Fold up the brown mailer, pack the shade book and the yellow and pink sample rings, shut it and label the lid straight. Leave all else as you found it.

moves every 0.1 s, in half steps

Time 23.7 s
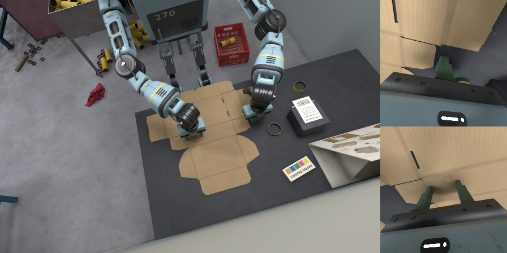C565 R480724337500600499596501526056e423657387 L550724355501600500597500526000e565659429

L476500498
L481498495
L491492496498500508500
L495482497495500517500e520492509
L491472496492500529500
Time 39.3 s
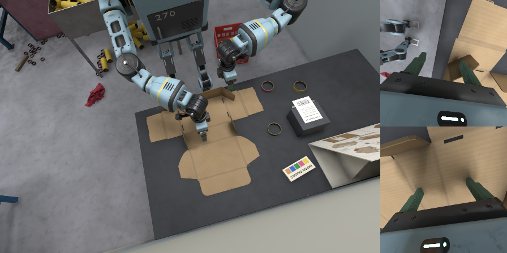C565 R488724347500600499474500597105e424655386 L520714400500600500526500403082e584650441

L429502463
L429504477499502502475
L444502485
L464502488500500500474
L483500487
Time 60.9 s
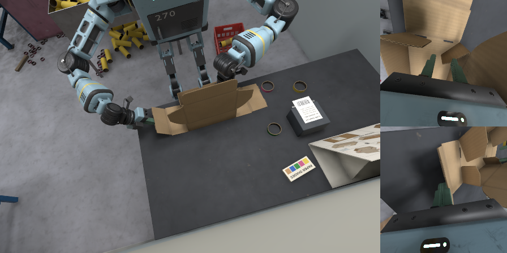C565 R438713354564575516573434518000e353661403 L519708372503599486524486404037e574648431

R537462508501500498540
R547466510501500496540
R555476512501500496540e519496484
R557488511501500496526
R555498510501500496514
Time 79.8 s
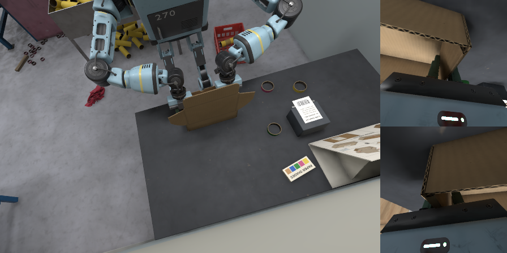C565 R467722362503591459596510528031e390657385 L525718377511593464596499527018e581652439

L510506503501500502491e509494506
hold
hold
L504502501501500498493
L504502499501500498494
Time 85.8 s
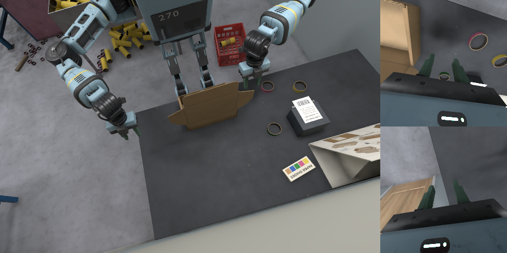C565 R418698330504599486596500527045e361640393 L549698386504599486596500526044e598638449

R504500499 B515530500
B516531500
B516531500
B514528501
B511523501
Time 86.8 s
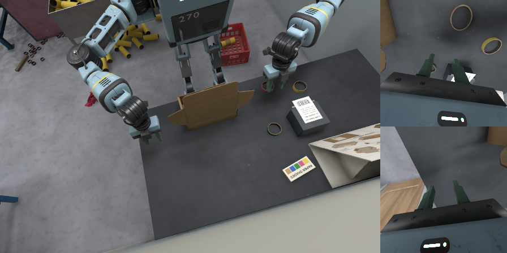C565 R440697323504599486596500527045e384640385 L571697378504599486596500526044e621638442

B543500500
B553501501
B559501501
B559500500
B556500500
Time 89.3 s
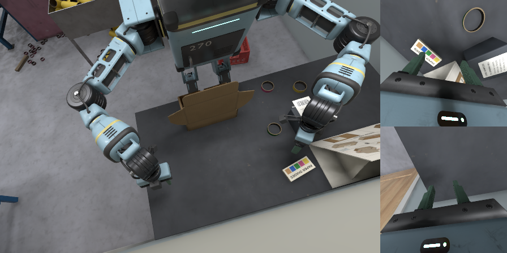C565 R452698279503599487596500527045e396640341 L583698317505600494543503590086e622640386

L506502448502428507500e464504466
L510500447502426507500
L514500446502426507500
L515504452503428505500
L514510456503430505500
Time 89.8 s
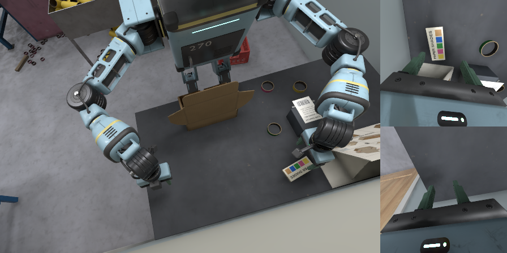C565 R452698279503599487596500527045e396640341 L586698303502600500476501597086e612641376

L512526462501444504500
L511542468499460502500
L507562481500478500500
L502572492
L501554498e490520499
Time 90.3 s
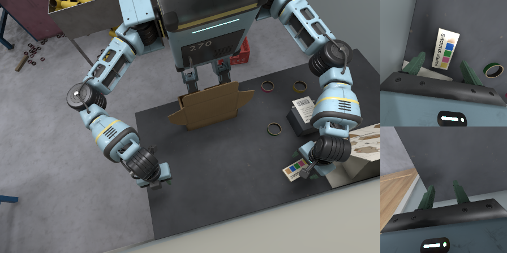C565 R452698279503599487596500527045e396640341 L588712297500600501452499588086e602647372

L500526500e498506499
L500508500
hold
hold
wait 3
L500498500
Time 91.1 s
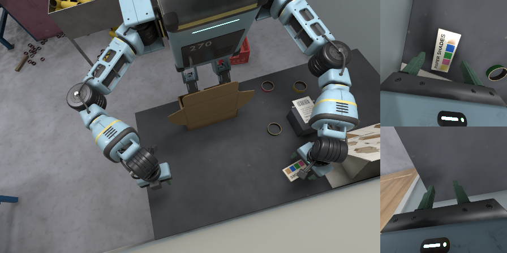C565 R452698279503599487596500527045e396640341 L588714297500600500452500588086e602648372

hold
hold
hold
L500534500500502500497
L499564502500504500500
L499556502
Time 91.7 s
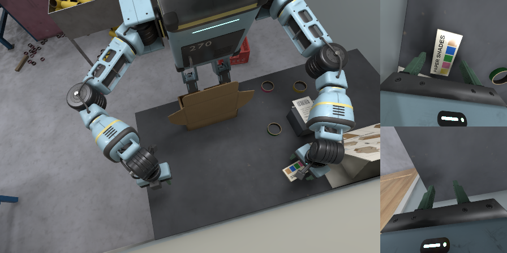C565 R452698279503599487596500527045e396640341 L588721297500600500454500589083e600652372

L502522499500500500497
L500506500
L499504502500500500497
hold
L500500500498500499497
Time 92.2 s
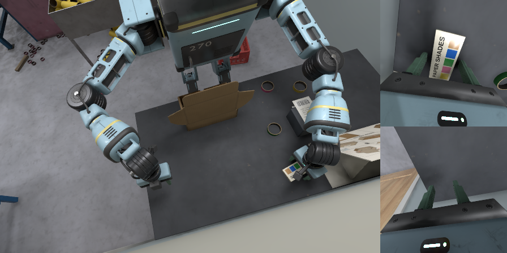C565 R452698279503599487596500527045e396640341 L588724297500600500454500589077e599653372

hold
L500500500500500500500
hold
hold
L500498500500500500497
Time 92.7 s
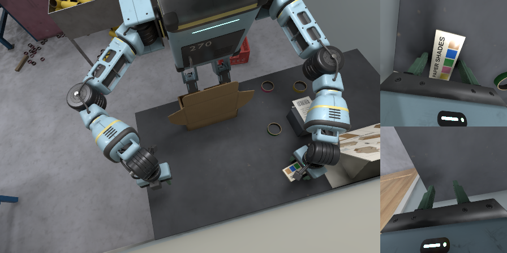C565 R452698279503599487596500527045e396640341 L588724297500600500454500589074e599653372

hold
L500500500500500500497
hold
L500500500500500500497
hold
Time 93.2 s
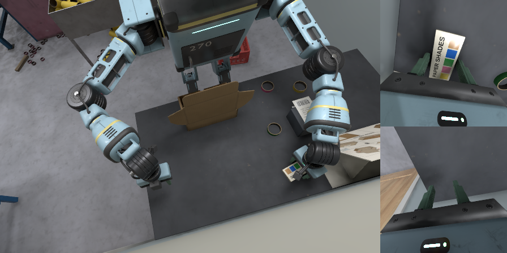C565 R452698279503599487596500527045e396640341 L588724297500600500454500589065e599653372

L500500500500500500497
hold
L500500500500500500497
hold
L500500500500500500497
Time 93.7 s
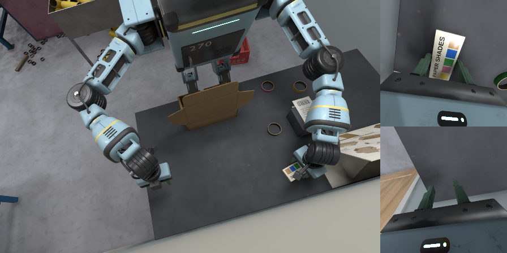C565 R452698279503599487596500527045e396640341 L588724297500600500454500589059e599653372

hold
L500500500500500500497
hold
L500500500500500500497
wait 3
R481500493 L500456500
R466498487 L500412500
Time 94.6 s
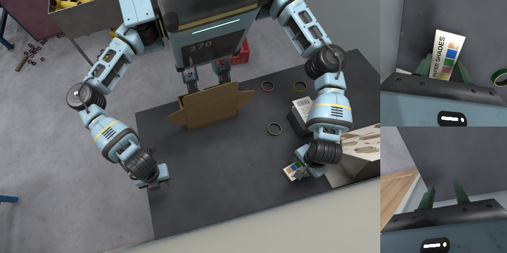C565 R450698278503599487596500527045e396640342 L588718297500600500454500589054e600652372

R473498491 L498396508e535448507
L493414519500506500500e536456512
L493436527499534498500e539468517
L491460535499564496500e540480521
L486474544498576493500
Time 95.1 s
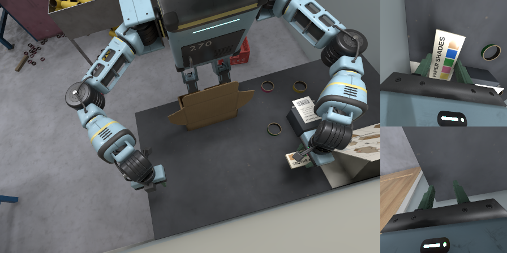C565 R448698278503599487596500527045e395640342 L586700304502600498484502599054e611642376

L485482550498578493500
L485488556498578493500
L489494557498578493500
L493496556498578493500e540490537
L496498555498578493500e538488537
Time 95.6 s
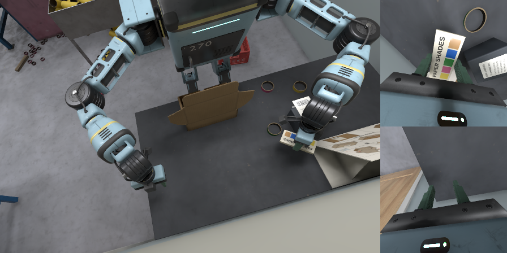C565 R447698278503599487596500527045e395640343 L583697319506600492555504584054e622640385

L498498555498578493500e539490541
L499500558498576493500
L502496554498572493500
L502500548500564494500
L500500531501544496500
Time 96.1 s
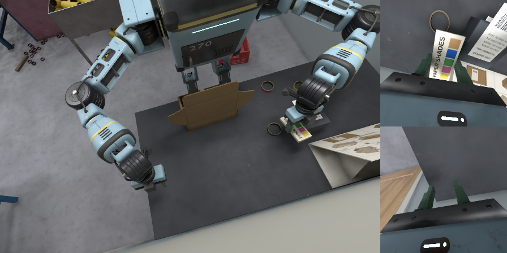C565 R448698278503599487596500527045e395640343 L583697333504599487594500533054e632639396

L500500516501522498500
L500500506500508500500
hold
hold
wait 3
R498498499
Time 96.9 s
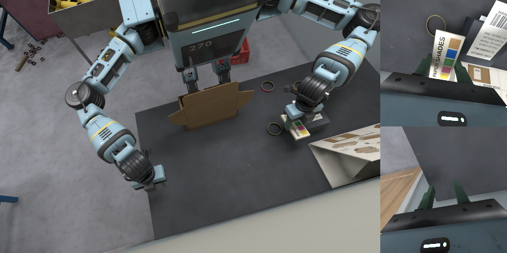C565 R447698278503599487596500527045e395640342 L583697335504599487596500527054e633639398

hold
R500500500
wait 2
R500500500 B496500500
B486500500
B472499500
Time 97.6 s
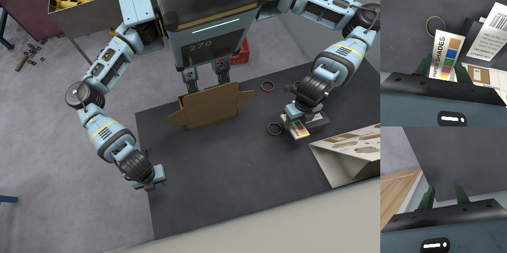C565 R447699279503599487596500527045e394640345 L583698336504599487596500527054e632639400

B458499500
B447499500
B441499500
B440499500
B444499500
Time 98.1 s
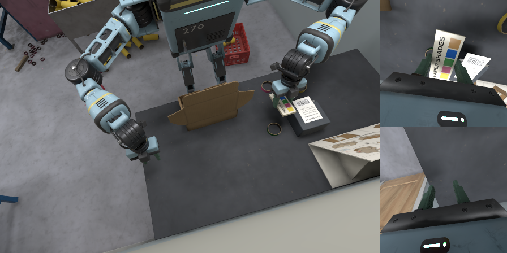C565 R439698307503599487596500527045e386640371 L575697364504599487596500527054e624639427

B451499500
B462500500
B475500500
B490499500
B497495500
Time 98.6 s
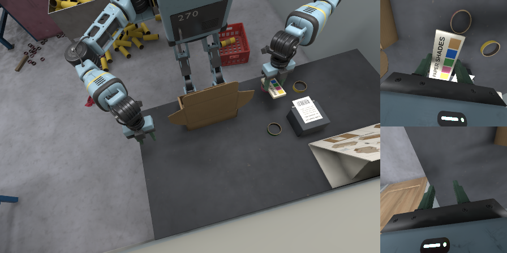C565 R434697325503599486596500527045e381640389 L570697382504599486596500527054e620639444

B496489500
B491481500
B486474500
B483470500
B483469500
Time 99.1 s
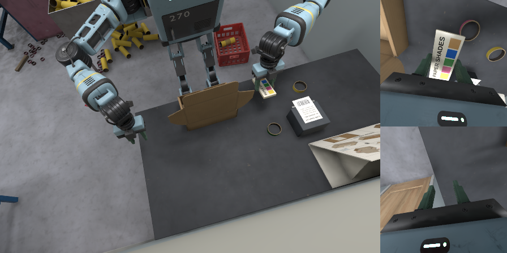C565 R422698326503599487596500527045e370640391 L558697383504599487596500527054e608639447

B484470500
B486473500
B488478500
B492486500
B497494500
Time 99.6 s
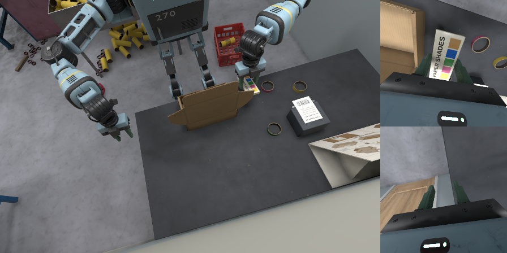C565 R407698329504599487596500527045e355640394 L543697387504599487596500527054e593639450

R504500499500500500500
hold
hold
hold
hold
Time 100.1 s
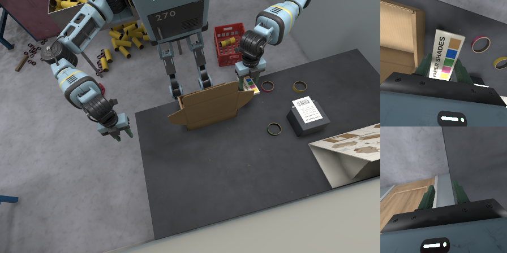C565 R408698329504599487596500527045e355640394 L543697386504599487596500527054e593639450

hold
hold
L462500486506500502500
L423500469512500503500
L405500460514502504500
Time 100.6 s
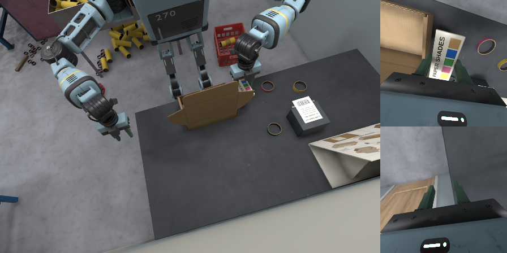C565 R408698329504599487596500527045e355640394 L536697383503600491596500527054e588640443

L408502463514500504500
L415512469512500503500e430506436
L422526473509500504500e435510448
L440550478
L458572487
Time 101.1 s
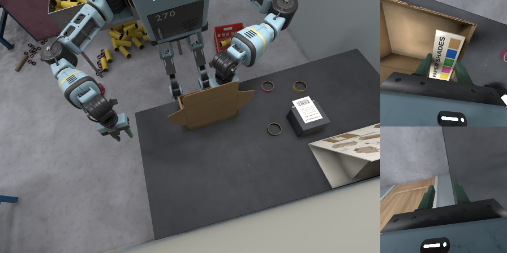C565 R408698329504599487596500527045e355640394 L514703375500600500596500527054e570643427

L479586494
L492586498
L500568500
L500544500
L500520500
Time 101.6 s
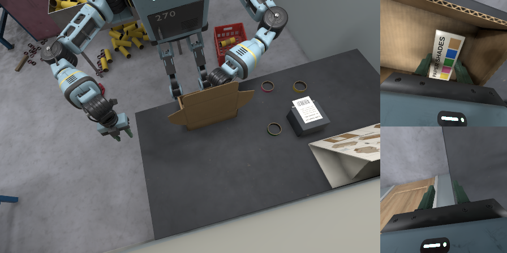C565 R408698329504599487596500527045e355640394 L511722374500600500596500527054e565654427

hold
hold
L502500501500500500513
hold
hold
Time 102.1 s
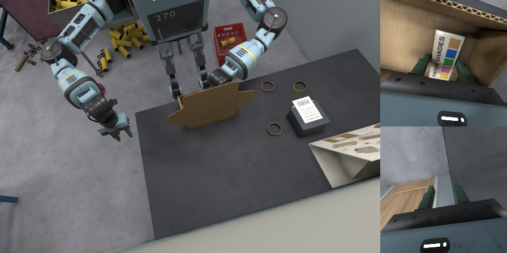C565 R408698329504599487596500527045e355640394 L512723374500600500596500527067e565654427

hold
L500492500
L500454500e505470495
L500412500e512450493
L504394501e516446496
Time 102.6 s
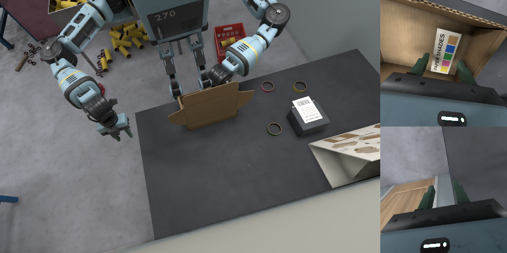C565 R408698329504599487596500527045e355640394 L512713374500600500596500527067e567648426

L513406506500500500508e518454501
L544432507498500499500
L573464515497500497510
L596486521495500497500
L603492523492500498500
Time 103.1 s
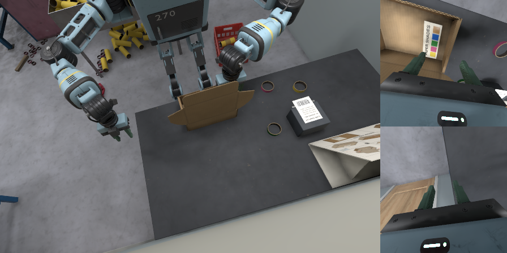C565 R408698329504599487596500527045e355640394 L526698377501600497596500527084e579641433

L607498524492500498500e570490570
L605500526492500498500e563488573
L605500524492500498500e557490575
L607498524492500498500
L607500524493500496500
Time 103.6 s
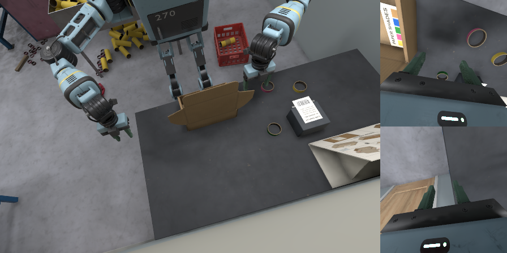C565 R408698329504599487596500527045e355640394 L554698384502599489596501527084e595638454

L607500524493500496500
L607500524492500498500
L607500524492500498500
L607500524493500496500e523488568
L607500526493500496500e518488563
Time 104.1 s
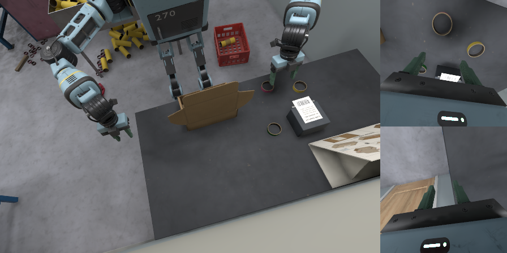C565 R408698329504599487596500527045e355640394 L583698391505598482596500526084e604637473

L605500526492500498500e515492562
L601504525492500498500e510496554
L588518519492500498500e506498539
L569538514494498498500
L539560508
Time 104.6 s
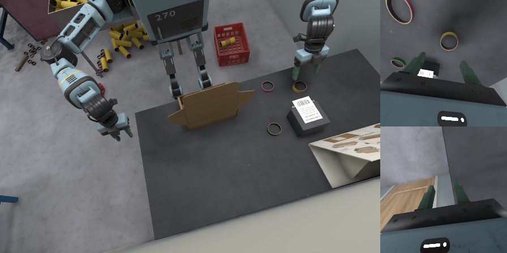C565 R408698329504599487596500527045e355640394 L607702397506597476596501527084e606636485

L517574505499500498500
L504558501
L502530501
hold
hold
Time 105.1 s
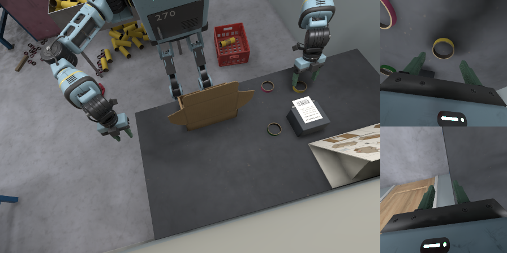C565 R408698329504599487596500527045e355640394 L610714397507597475596500526084e606639485

L498500499
hold
L498506499500500500497
L497534503
L495560505500500500497
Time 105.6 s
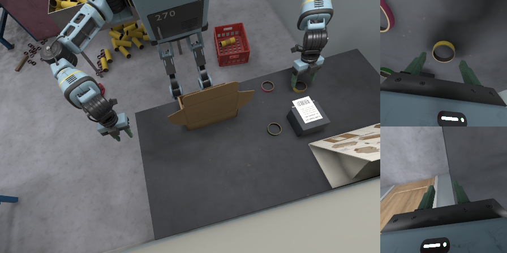C565 R408698329504599487596500527045e355640394 L609718398507597475596500526078e606640484

L495552503
L498526501500500500497
hold
hold
hold
L501500498500500500497
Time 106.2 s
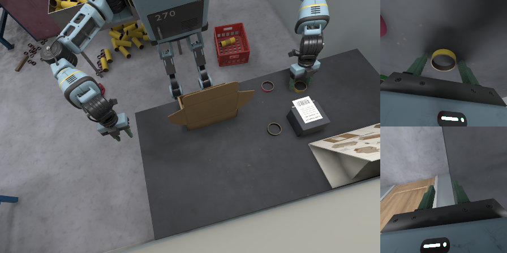C565 R408698329504599487596500527045e355640394 L609724398507597475596500526075e605643483

hold
L500500500500500500497
hold
L500500500500500500497
L500500500
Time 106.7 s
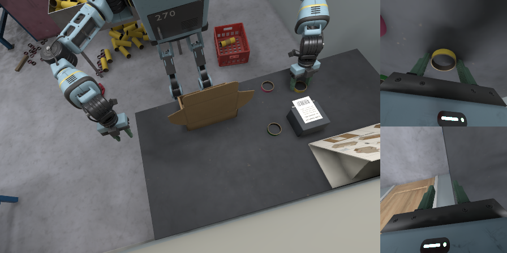C565 R408698329504599487596500527045e355640394 L609724398507597475596500526066e605643483

L500500500500500500497
hold
L500500500500500500497
hold
L500500500500500500497
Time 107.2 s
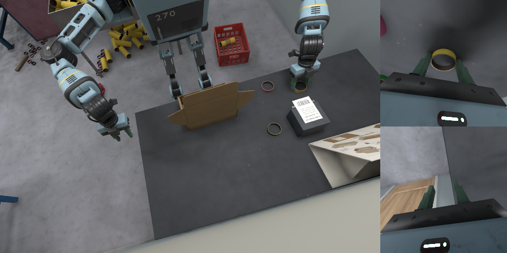C565 R408698329504599487596500527045e355640394 L609724398507597475596500526060e605643483

hold
L500500500500500500497
hold
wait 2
L499452502
L497408503
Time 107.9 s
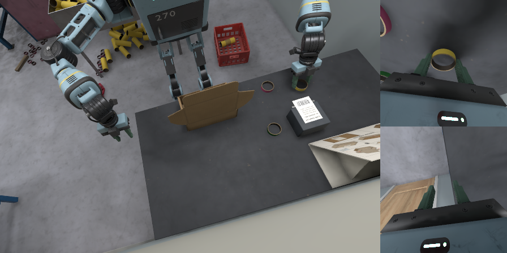C565 R408698329504599487596500527045e355640394 L609717398507597475596500526057e605642484

L483398502e506466516
L466416497e503474503
L441440487e501484490
L419462478
L402478472
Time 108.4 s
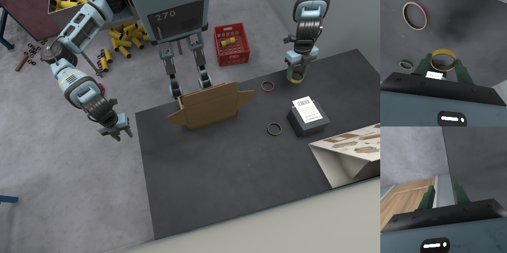C565 R408698329504599487596500527045e355640394 L594699395507597475596500527057e606636484

L394486472
L392492471
L392494469499500502500e483504433
L390496471e478504428
L390498471e471510424
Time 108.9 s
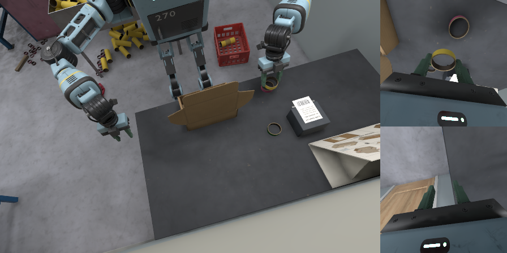C565 R408698329504599487596500527045e355640394 L565698387507597475596500527057e602638468

L390500471e463512420
L390500471e458510418
L392502471e453508419
L392500471e447508420
L390498471e438508421
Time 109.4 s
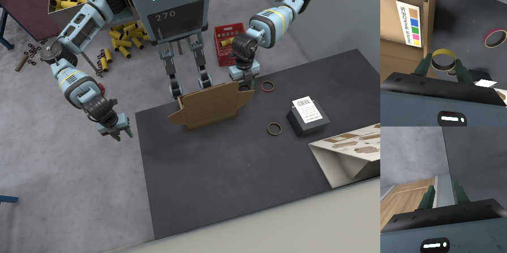C565 R408698329504599487596500527045e355640394 L535698379507597475596500527057e590641446

L389500473e431508424
L389500473499500502500e426508429
L391502473e421508431
L392498471e416506436
L392500471e412506441
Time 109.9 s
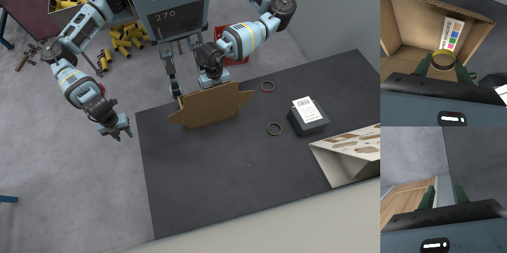C565 R408698329504599487596500527045e355640394 L506698371507597475596500527057e570643427

L397504468e408506449
L404512464500500500500e408508457
L428534450e415516469
L453558442e427526481
L478582459499500502500e450538493
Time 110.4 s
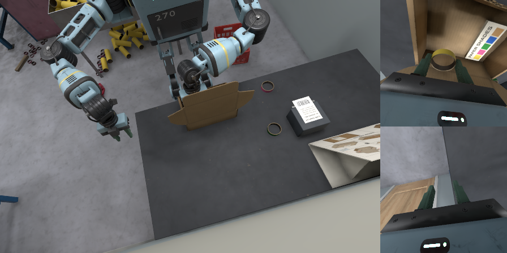C565 R408698329504599487596500527045e355640394 L486707359507597475596500527057e546646416

L493598481
L501584496
L502556501
L502528501
hold
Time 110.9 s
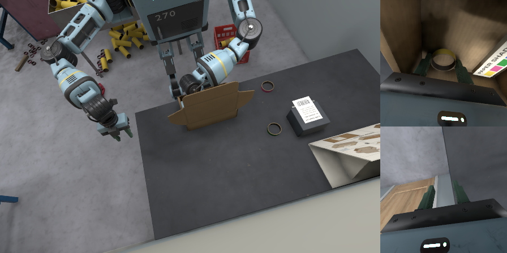C565 R408698329504599487596500527045e355640394 L486723358507597475596500527057e541655418

hold
hold
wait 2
L500500500500500500514
hold
hold
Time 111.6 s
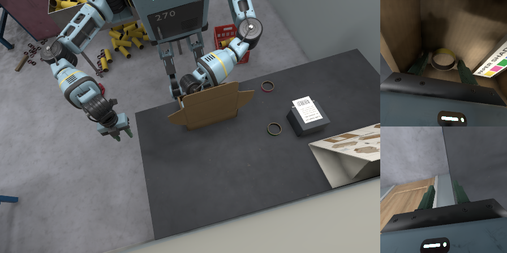C565 R408698329504599487596500527045e355640394 L486723358507597475596500527071e542656418

hold
L500492500
L499456502
L498418508e517456492
L496404524e521448491
L497412541501500498504
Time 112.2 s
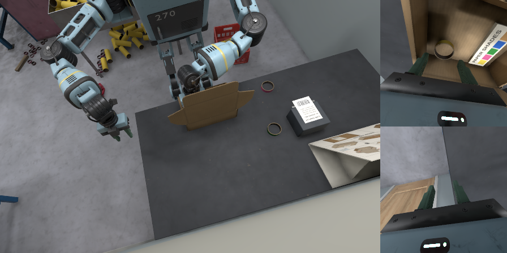C565 R408698329504599487596500527045e355640394 L485708360507597475596500527071e545648417

L521436545
L551460542502500501508
L579482539
L596494538500500500506e591492541
L599498539e590490549
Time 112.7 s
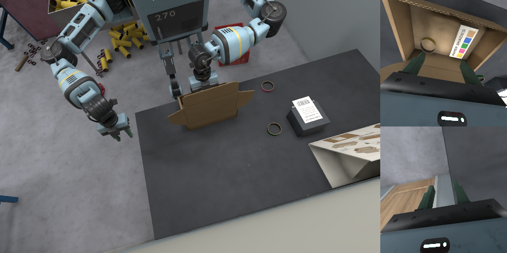C565 R408698329504599487596500527045e355640394 L500698372507597475596500526086e563644423

L599498539e587492556
L599498539e581494561
L599502539e578494566
L600500537
L600500537
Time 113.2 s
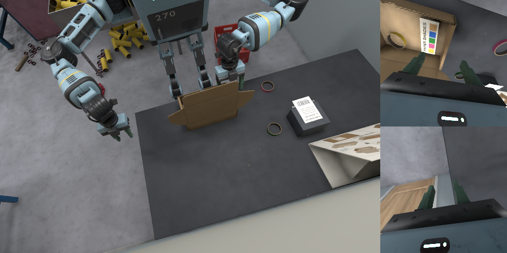C565 R408698329504599487596500527045e355640394 L527698382506597475596500526086e586642440

L597502538
L597500538
L599500539e550484586
L599500539501500498500e543482586
L596502536e536486584
